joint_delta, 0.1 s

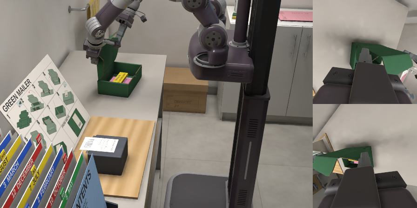R joints 17 20 37 88 57 39 -53, 504 -199 162, 30 45 -84, -9 -86 -50, 0. L joints 3 29 32 76 48 43 -42, 546 102 168, 19 -50 -84, -10 -86 49, 0. Torso joints 764. Base. Camera 101 1743 881, 9 -87 -48, -99 -12 2

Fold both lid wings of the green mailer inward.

R498497502503504496502500 L497501500500501498501501 B500500500
